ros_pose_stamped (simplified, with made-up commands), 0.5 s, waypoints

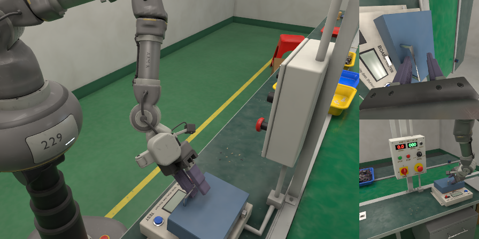R 543 110 134, 69 0 -73, 73 0 69, 36. Camera 771 -321 661, -46 70 -55, 83 55 0
pose: {position: {x: 0.5430, y: 0.1103, z: 0.1336}, orientation: {x: 0.656, y: 0.658, z: 0.263, w: 0.261}}
gripper: {position: 0.0362}

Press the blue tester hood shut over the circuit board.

pose: {position: {x: 0.5388, y: 0.1105, z: 0.1190}, orientation: {x: 0.656, y: 0.658, z: 0.262, w: 0.261}}
